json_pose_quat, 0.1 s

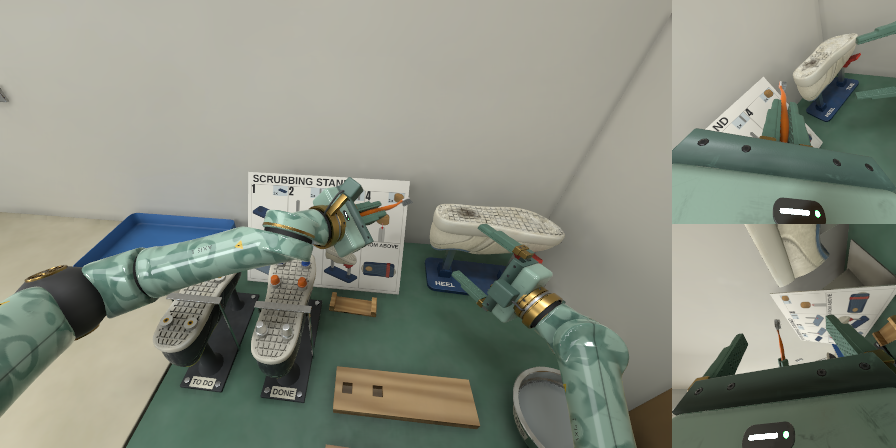R 564 -200 1030, 83 56 -1, -13 17 -98, 110. L 582 -5 1105, 75 -61 -27, -63 -53 -57, 10. Base. Head 8 39. Camera 137 12 1428, 77 11 -63, 14 -99 0
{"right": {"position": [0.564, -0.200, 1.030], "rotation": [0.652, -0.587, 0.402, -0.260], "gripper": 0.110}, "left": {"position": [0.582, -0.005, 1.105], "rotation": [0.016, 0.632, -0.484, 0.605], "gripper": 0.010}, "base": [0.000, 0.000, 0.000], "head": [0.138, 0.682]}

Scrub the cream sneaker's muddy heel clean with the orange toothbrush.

{"right": {"position": [0.572, -0.243, 1.014], "rotation": [0.632, -0.577, 0.420, -0.301]}, "left": {"position": [0.590, -0.034, 1.101], "rotation": [-0.034, 0.585, -0.531, 0.612], "gripper": 0.000}}
